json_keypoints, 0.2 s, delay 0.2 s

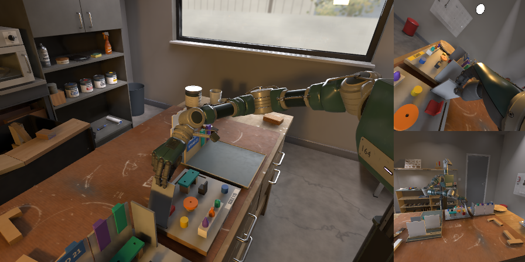R 619 -101 163, 24 27 -93, 42 83 36, 1, tips 15 40 125, 23 56 125, 7 56 126, -10 38 59, -21 40 53. Base. Camera 536 458 656, -2 -87 -49, -100 0 2
{"arm": {"points": [590.0, -133.9, 274.8, 614.8, -109.9, 159.4, 623.7, -92.3, 166.9], "thumb": [14.9, 39.9, 124.6], "index": [23.0, 56.0, 125.0], "middle": [7.0, 55.9, 125.9], "ring": [-9.6, 37.9, 59.1], "little": [-21.1, 39.6, 52.9]}, "base": [0.0, 0.0, 0.000]}

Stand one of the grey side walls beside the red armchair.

{"arm": {"points": [587.4, -131.8, 273.8, 611.1, -108.1, 158.2, 619.6, -91.3, 165.1], "thumb": [16.2, 55.2, 118.9], "index": [22.1, 49.5, 122.9], "middle": [6.3, 49.3, 123.0], "ring": [-9.7, 37.8, 59.1], "little": [-20.7, 39.6, 52.8]}, "base": [0.0, -0.1, 0.000]}
